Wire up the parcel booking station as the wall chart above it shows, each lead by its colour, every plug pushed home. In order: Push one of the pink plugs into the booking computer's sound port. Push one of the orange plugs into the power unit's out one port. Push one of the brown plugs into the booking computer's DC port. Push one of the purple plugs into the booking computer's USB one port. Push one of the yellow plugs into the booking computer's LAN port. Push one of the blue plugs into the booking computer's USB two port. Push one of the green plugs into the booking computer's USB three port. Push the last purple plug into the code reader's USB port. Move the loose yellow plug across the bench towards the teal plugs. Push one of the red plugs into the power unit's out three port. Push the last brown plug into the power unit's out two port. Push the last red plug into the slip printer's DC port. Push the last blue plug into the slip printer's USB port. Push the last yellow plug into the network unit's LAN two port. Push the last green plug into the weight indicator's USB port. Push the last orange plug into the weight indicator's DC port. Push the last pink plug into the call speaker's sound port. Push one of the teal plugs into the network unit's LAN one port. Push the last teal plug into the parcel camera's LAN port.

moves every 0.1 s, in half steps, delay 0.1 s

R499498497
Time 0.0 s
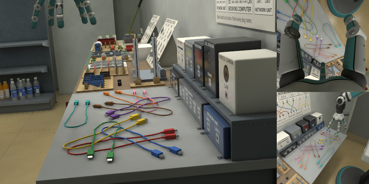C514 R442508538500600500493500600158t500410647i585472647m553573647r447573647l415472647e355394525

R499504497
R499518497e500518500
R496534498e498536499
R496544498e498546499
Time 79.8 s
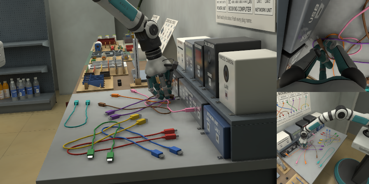C514 R517583601525597506405523523030t500528600i513496649m512517647r488516646l488493649e434465544

R488490493487482484500
R488492493488482482500
R490492494490480483500
R490492494490480483500
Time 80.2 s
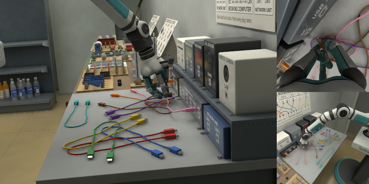C514 R515582599536593502407536507030t500528600i513496649m512517647r488516646l488493649e430460546

R489492495490482483500
R491494496494490489500
R497496497498496495500
hold
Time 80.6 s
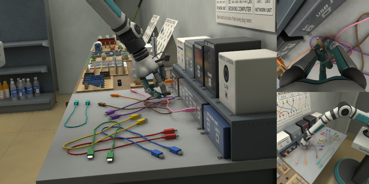C514 R514581599544590501410544497030t500528600i513496649m512517647r488516646l488493649e428458546

hold
hold
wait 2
R503498497501490503500
R508498497500482504500
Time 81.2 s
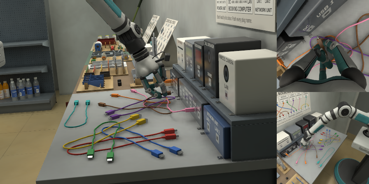C514 R514581599544590502410544496030t500528600i513496649m512517647r488516646l488493649e429458546

R511498494500478506500
R512500496500478506500
R518500499500486504500
R520498499
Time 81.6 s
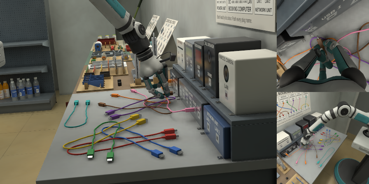C514 R517582599539592508410540483030t500528600i513496649m512517647r488516646l488493649e431459544

R513496499
hold
hold
R499498497
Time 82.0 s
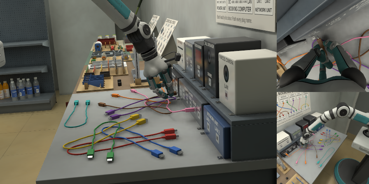C514 R519582599538592508410539482030t500528600i513496649m512517647r488516646l488493649e432460544

hold
hold
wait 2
R503496499501500498500
R507496499502500496500
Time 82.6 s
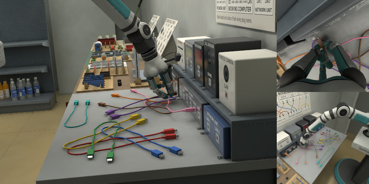C514 R520582599539592508410540482030t500528600i513496649m512517647r488516646l488493649e432461544

R511498500
R511498500
R507496499500502500500
R505494498500506500500
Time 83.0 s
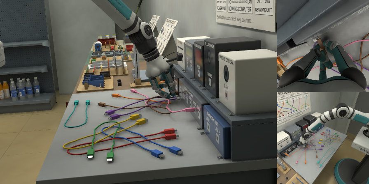C514 R522582599540591508410540483030t500528600i512497649m512517647r488516647l488494649e433462544

R505494498500508500500
R503494499500506500500
R503496499501504498500
hold
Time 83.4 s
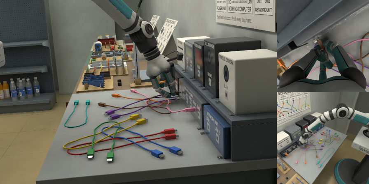C514 R522581599540591506410540486030t500528600i512498649m512517647r488516647l487495649e433463544

R501496498
hold
hold
hold
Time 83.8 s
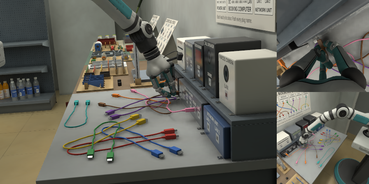C514 R522581599540591506410541487030t500528600i512498649m512517647r488516647l487495649e433463544

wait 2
Ri499497499m497496500r504495500l503502497
Ri500495499
Ri501493500l504502497
Ri497493499r504495499l507502496
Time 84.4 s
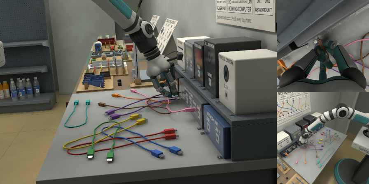C514 R523581599540591506410541487025t500528600i514495649m510514647r491513647l488497648e433463544

Ri493496496r504495498l510501494
Ri490500495m499499499r503496498l511501494
hold
Rr498501499l502500500
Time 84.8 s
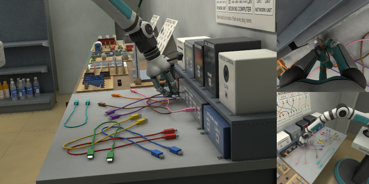C514 R523581599540591506410541487023t500528600i514492649m510513647r492512647l489497647e433463544

Rm498500499r495503500l503500500
Rr494503500l504500499
Rm498499499l508500497
Rm499499500r501500500l512499495
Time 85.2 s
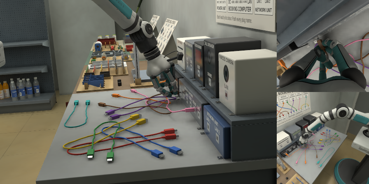C514 R523581599540591506410541487027t500528600i512493648m509514646r487515647l487497649e433463544

Rm500498500l514498493
R505496498
R510496497
R509496499500500500500m500500499r502498499l503500498
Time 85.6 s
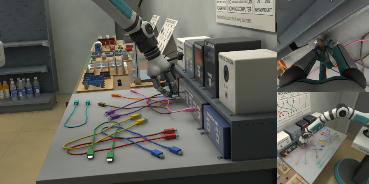C514 R523581599540591506410541487026t500528600i513493648m510514647r489514647l489498648e433463544

Rm500499499r502499500l504498498
Rm499497499l506497497
Rm499495499r503498500l509495496
Rm499494498r504497498l511494494
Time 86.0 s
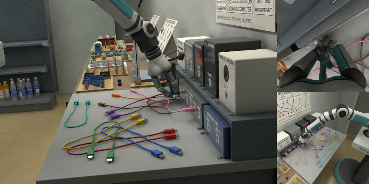C514 R524581599540592506409540487026t500528600i513494648m510514647r489514647l488498647e433464544

Rm499493497r505496497l513495494
hold
hold
hold
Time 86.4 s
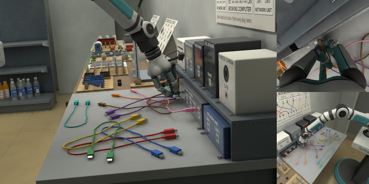C514 R523581599540592506409540487024t500528600i514493648m511513647r491513646l490497647e433464544

Rm495498500r501498501l502501500
Rm494497500r502496501
Rm493498500r502495500l504501499
Rm493494497r505493497l508499497
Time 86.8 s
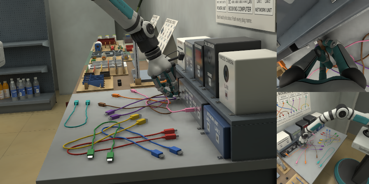C514 R523581599540592506409540487025t500528600i512494648m508514649r489513649l487498649e433464544

Rm494492494r506493495l511499494
Rm498493496r506496496l513497494
hold
hold
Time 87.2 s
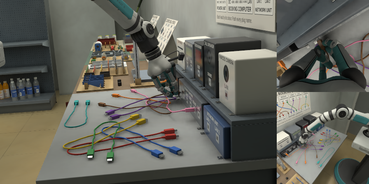C514 R523581599540592506409540487024t500528600i513493648m509513648r490512648l488497648e433464544

hold
R509494499501506498500
R512494498501512498500
R513492499502510496500
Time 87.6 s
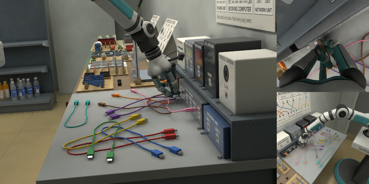C514 R524581599540592504409540490025t500528600i513493648m510513648r491513648l489498648e433465544

R515490500501504492500
R515488500501502481500m496496497r501496497l503498498
R513488499503502471500m495495496r500494497l504496498
R511488500505500467500m494492495r500491496l505493497
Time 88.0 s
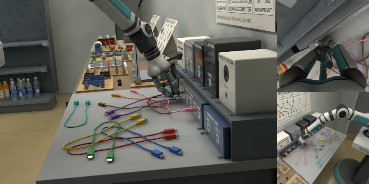C514 R525581599549587503413549493030t500528600i512494648m510518649r490517649l487499648e432463545

R509488499504500469500i493499497m495488495r502485494l508493497
R506492500502500473500i497500498m495484493r505488493l510494495
R508494501503498482500i497500498m494485493r509492494l511498495
hold
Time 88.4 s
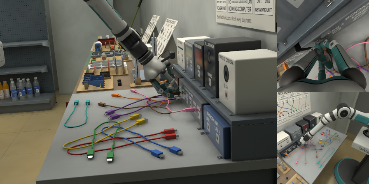C514 R525580599563578505423563493027t500528600i508493645m511522650r489505644l493491645e430461547

R511492500r504508503l497508501
Rr503512504l495508502
Rr502514505
Rr503513504l499502501
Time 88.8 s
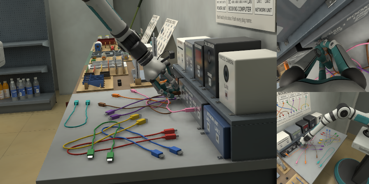C514 R526579599563577506423563493031t500528600i505492644m510523650r489513648l490497647e430461547

R509494499r505510502l500501500
R510494502r508504499
R512492503
hold
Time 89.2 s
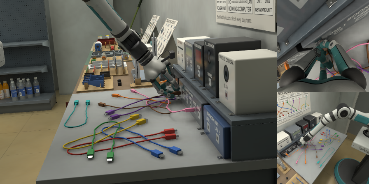C514 R526579600563577506423563494035t500528600i505493644m512525650r490518650l490498647e430461547

Rl500499500
Rr506501499
Rm492481492
R510492502
R514490503500500494500
R514490502
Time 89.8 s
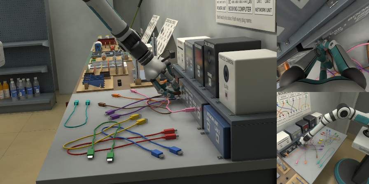C514 R526579600563577505423563493035t500528600i505492644m512525650r490519650l490497647e430461547

R513490501
hold
R513492501
hold
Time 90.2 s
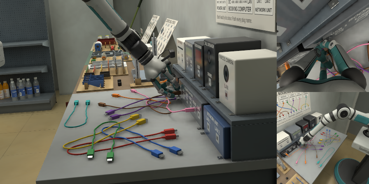C514 R526579600564577505424564493036t500528600i505492644m512526650r490519650l490497647e430461547

Ri507504500m511499499r498503500l494498500
Ri507504501r497504501
R509494499502500496500i507502500m511499499r496505500
Ri507499501m504502499r499501500l495495500
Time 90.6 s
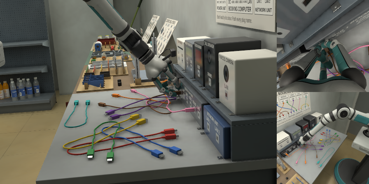C514 R528578600565576505424565494041t500528600i509497644m521523649r488522651l488498645e430462547

R499498497i506498500m497500498r501499500l496493500
Ri506498501m494499498r502497500l497491500
Ri508496502m494499498l496490500
Ri510495505l495489502
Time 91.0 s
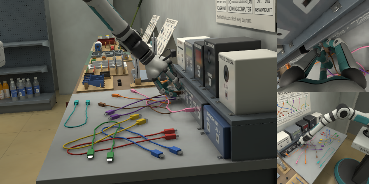C514 R528578600565576506425565494040t500528600i515496643m519524648r488522651l486496643e430462547

Ri512494505l491489504
Ri511493505l490490505
Ri511492504l489493505
Ri509491504l488495505
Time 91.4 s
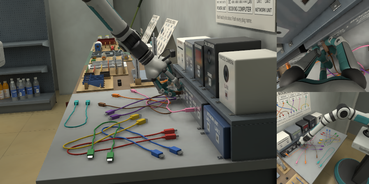C514 R527578600565576505425565494038t500528600i521495646m517523647r489521650l484492643e430462547

Ri506490504l488497505
R504498495500500504500
R499502493498500516500
R495506491498500525500
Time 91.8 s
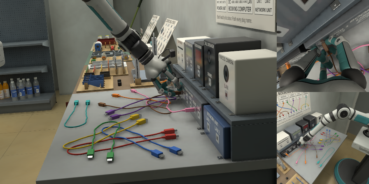C514 R527578600563578505423563494038t500528600i522493646m517524647r488521650l477493646e430462547

R490508492499500530500i499501500l504501500
R486508492498500532500i498504499r502501500l507502500
R487506495499500523500i496507498r503502500l508503499
R492500499i499502499r501502499l503501499
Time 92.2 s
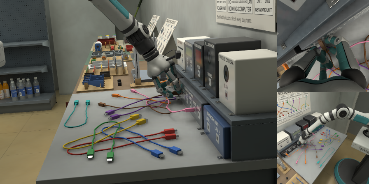C514 R525581599546589504411546493038t500528600i522493647m517523647r489521651l478492647e433463545

Ri500499500r495503500l500500499
R496496498r494503500
Rr494503499
Rr495503499l499500500
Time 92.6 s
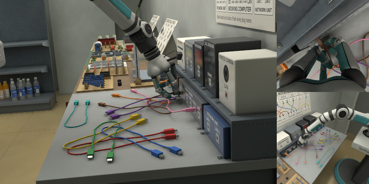C514 R524581599544590504410544493041t500528600i521494646m517523647r485524650l480493646e432463545

Rr497501499
Rr500499498
hold
hold
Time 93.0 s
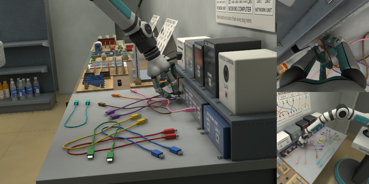C514 R524581599544590504410544493042t500528600i521493646m517523647r483524648l479493646e432463545

Rr500499499
hold
Ri494502500m497495500r503495500l506502500
hold
Rm497495501r504495501
Ri494502500m496495501r504495501l506502500
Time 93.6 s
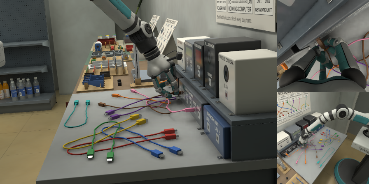C514 R524581599544590504410544493035t500528600i516495647m514520647r486519647l483494647e432463545

Ri494502499m496495500r504495500l506502499
Ri495502500m496495500r504495500l506502500
Ri494501499m496495499r504494498l505502499
Ri494501499m496495499l506502499
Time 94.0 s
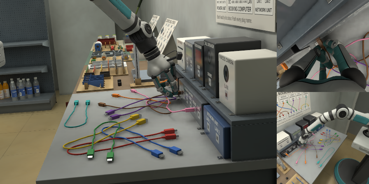C514 R524581599544590504410544493026t500528600i513496648m510514648r490514648l487496648e432463545

Ri493500498m496494498r505493497
Ri491501497r506494498l508503498
Ri489501495m495493498l510503496
R501500498i488502494m494493497r508494496l511504494
hold
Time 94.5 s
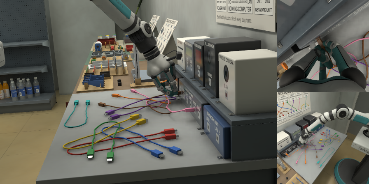C514 R524581599544590504410544493023t500528600i512496649m509511649r490512649l488496649e432463545

hold
R508498497i498501498m497500498r503498497l501500498
R516496498500498496500m497501498r504498497l500500498
R520494499499498493500i498500498m497502498r505498497
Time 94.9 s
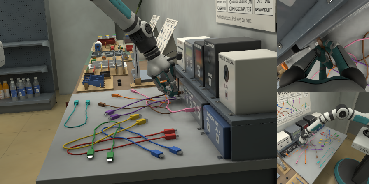C514 R525581599544590504411544492025t500528600i513498648m509513648r490514649l487497648e433464545

R522492500501500492500i496498498m495497497r508493495l506499497
R517494500501500492500i493496497m493491495r508490494l509499496
Ri490495495m495488495r507488494l511499496
R515496500502500496500
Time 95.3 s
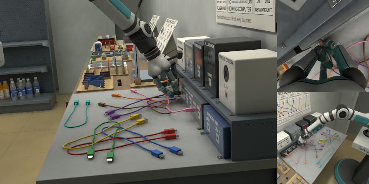C514 R525580600547588504412547492029t500528600i512496648m509517649r491517649l489496647e432464545

Ri496501498l503501499
Ri495503498l504501498
Ri506498500m504505500r497504500l494498500
Rr496504500
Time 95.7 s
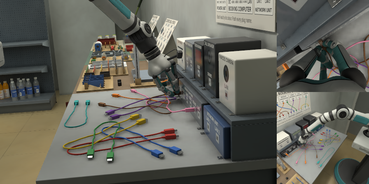C514 R526580600547588504412547492032t500528600i512496647m510519649r490519649l488497647e433464545

Ri505495500m504504500r496504500l495496500
Ri506497501m505504500r494503500l494497501
Ri507495501m502502500r497502499l494497501
Ri507493502m499500500r499501499l492495503
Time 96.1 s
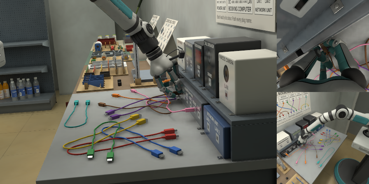C514 R528580600548588504413548492042t500528600i516495645m516524649r484525649l483496647e433465545

hold
hold
hold
hold
R483484495
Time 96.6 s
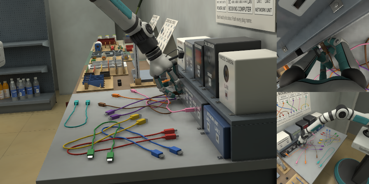C514 R527580600548588504413548492041t500528600i518494646m514523649r484525649l480495648e433465545

R464468494500504500500
R451452493504518502500i499501500r502498500l503501499
R450448490509536504500i499504500m502499499r501498499l503502498
R460462488511542505500m503500499r500498499l502502498
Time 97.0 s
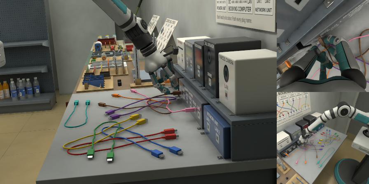C514 R520573598548588502412548501040t500528600i521490647m514523649r485524649l478492649e428454545

R478486491i501502500m503501499r499499499
R493498495501508503500m501501498
Rr499501499
hold
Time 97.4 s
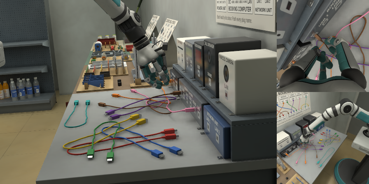C514 R516570597546589498413545517040t500528600i521493647m516523647r484522648l480494647e427452545

Rm501500500
R485494494504516502500
R470492488509538504500
R457494483515556506500
